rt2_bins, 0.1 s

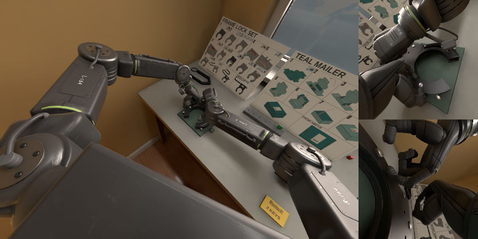R 628 75 837, 69 -10 -72, 59 66 47, 0, tips 14 33 89, 16 42 91, 6 37 57, -8 35 50, -18 34 46. L 533 150 822, -28 13 -95, -49 83 25, 15, tips 14 -22 90, 13 -62 94, 5 -37 62, -8 -34 55, -18 -33 50. Base. Camera 118 29 1368, 49 22 -84, 40 -91 0

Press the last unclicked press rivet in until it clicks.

0 128 128 128 128 128 128 255 128 128 128 128 128 128 128 128 128 128 128 128 128 128 128 128 128 128 128 128 128 214 128 128 128 129 130 127 128 128 128 128 128 128 128 128 128 128 128 128
